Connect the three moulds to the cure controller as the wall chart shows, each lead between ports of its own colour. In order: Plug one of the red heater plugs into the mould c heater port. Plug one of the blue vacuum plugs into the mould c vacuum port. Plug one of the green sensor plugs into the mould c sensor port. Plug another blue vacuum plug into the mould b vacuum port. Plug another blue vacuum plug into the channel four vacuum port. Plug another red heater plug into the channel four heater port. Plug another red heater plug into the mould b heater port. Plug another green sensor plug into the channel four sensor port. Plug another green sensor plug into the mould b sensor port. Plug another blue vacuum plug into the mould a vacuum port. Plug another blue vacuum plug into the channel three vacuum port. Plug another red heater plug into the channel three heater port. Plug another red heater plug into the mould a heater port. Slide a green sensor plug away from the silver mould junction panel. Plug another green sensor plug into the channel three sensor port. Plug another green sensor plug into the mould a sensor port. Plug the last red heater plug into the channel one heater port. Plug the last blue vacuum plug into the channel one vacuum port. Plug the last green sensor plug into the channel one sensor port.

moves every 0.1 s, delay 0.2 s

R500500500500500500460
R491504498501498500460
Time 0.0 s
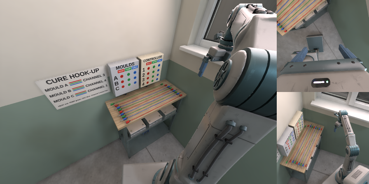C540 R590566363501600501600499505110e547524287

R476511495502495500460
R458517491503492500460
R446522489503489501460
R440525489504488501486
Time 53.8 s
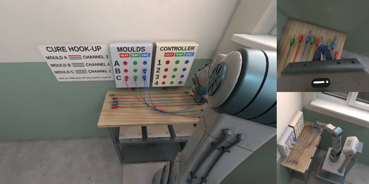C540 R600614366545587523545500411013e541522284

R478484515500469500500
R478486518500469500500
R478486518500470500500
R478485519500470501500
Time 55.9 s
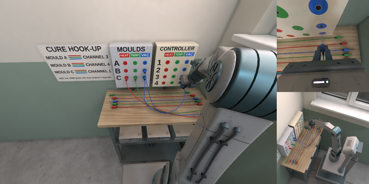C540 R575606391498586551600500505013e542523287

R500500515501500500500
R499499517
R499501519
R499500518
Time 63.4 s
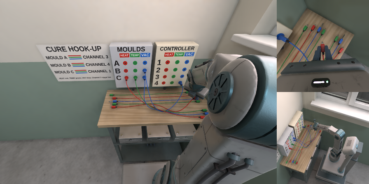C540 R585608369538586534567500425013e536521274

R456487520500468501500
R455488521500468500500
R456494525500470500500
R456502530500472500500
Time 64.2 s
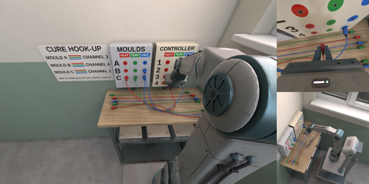C540 R549603389501587550600500498013e536522278

hold
hold
hold
hold
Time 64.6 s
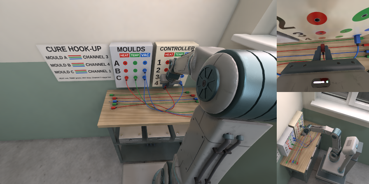C540 R545606394497587550600500505013e537522284

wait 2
R500499504
R499498509500501500500
R499499512
R499500512
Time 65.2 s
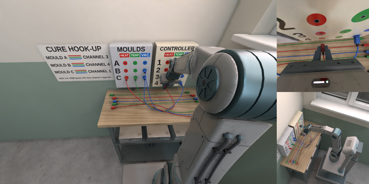C540 R545605396498587550600500504013e537523285

R500500512501500500500
R500500513
R500500513
R500500510
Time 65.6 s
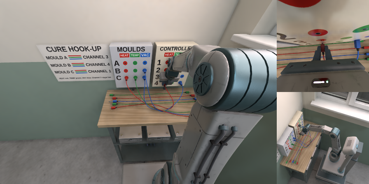C540 R545606399498587549600500504013e537523289

R500500505
R500500500
R500500499
hold
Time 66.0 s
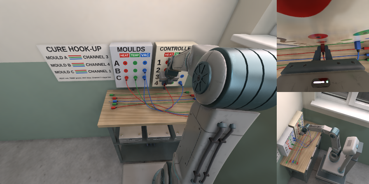C540 R545606400498587549600500504013e537523289

R500500499
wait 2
R500500499500500500540
R500500499500500500540
R500500499499500500540
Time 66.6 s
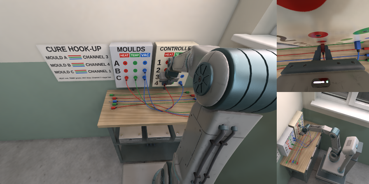C540 R545606399498586550600500504013e537523288

R500499500500500500527
hold
hold
R500493496500499500500
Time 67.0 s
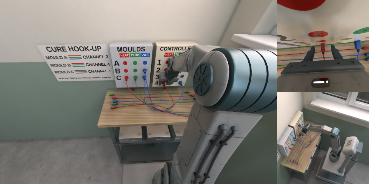C540 R545606399498587550600500504069e537523288

R499481488
R493470476500494500500
R482466465500485500500
R472467457499477500500
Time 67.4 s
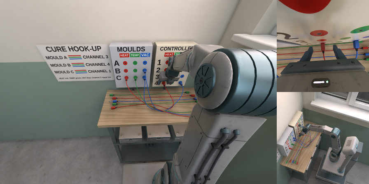C540 R544602397498586550600500505070e537523285

R465470453499473501500
R461473454500471501500
R459476456500470501500
R454482461500469500500
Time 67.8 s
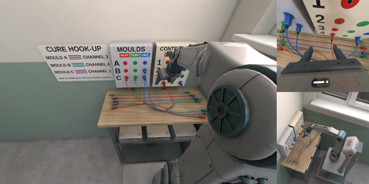C540 R535589381485587548595500531070e534521268

R448491469499469500500
R441500478499469500500
R437507485499469501500
R435511489499470501500
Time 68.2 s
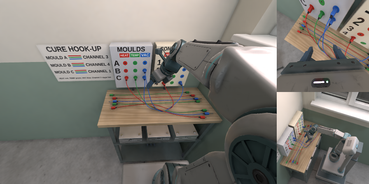C540 R516582366467586538574499567070e533522256

R434512491500470501500
R434513492500470500500
R436516491500470500500
R443525492500471501500
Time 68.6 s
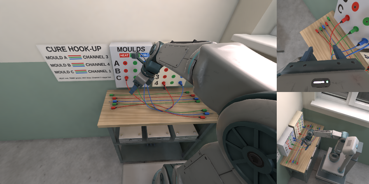C540 R490585361454587520540500592070e534521264

R455540493500474501500
R471552496500479501500
R487558498500485500500
R497553499500489500500
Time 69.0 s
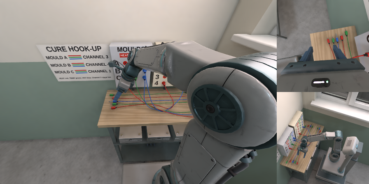C540 R466599357450587499497500600070e529522284

R501543500500492500500
R501528500500495501500
R501513500
hold
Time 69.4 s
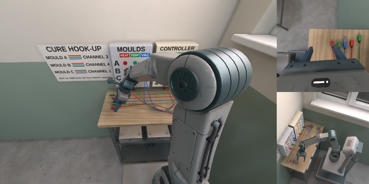C540 R464617357451587491483500598070e527524293

hold
hold
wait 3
R493506499500502499538
R486512499500503499500
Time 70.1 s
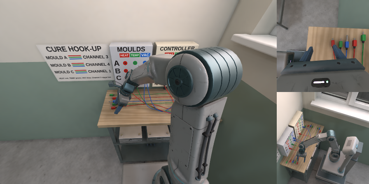C540 R464620357451586491481500598070e527525295

R488516498500503500500
R495515499
R499515499
R497515500
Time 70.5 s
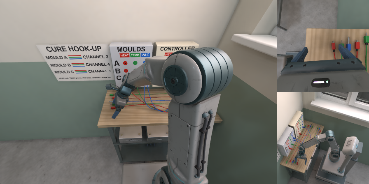C540 R460625357451587492485500599108e526526297

R497513500
R498510500
hold
hold
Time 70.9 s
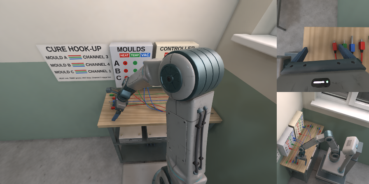C540 R459630357451587492485500599108e525527300

hold
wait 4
R500500500500500500460
R500500500500500500460
R500500500500500500460
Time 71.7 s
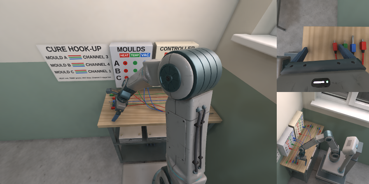C540 R459631357451587492485500599108e524527301

R500500500500500500460
R500500500500500500460
R500500500500500500470
hold
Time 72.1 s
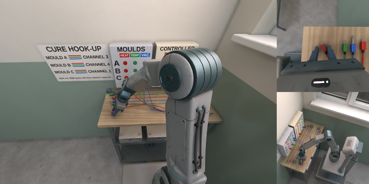C540 R459631357451587492485500599019e524527301

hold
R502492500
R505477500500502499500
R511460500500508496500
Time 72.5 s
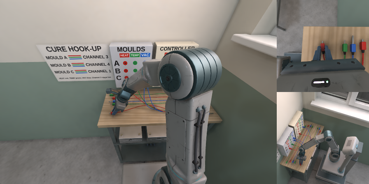C540 R459631357451587492485500599013e524527301

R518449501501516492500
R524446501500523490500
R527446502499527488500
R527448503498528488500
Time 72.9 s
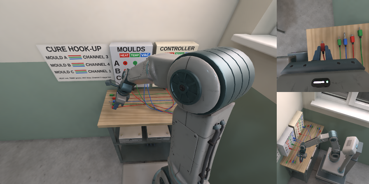C540 R464615357456590500500500600014e527524290

R526449503497529488500
R524453506497530491500
R519459511498530495500
R512469517500530500500
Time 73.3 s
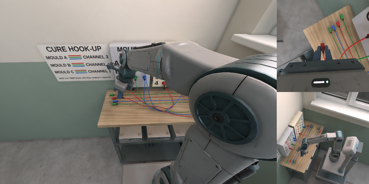C540 R476591358474596513544500590013e531521274

R506477522503530503500
R502482525506530505500
R501485525508530506500
R500485526509530506500
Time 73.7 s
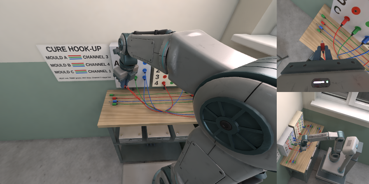C540 R480581366479595525577500564013e531521273

R500485526510529504500
R500490530509528503500
R500497536508527502500
R500507538506522501500
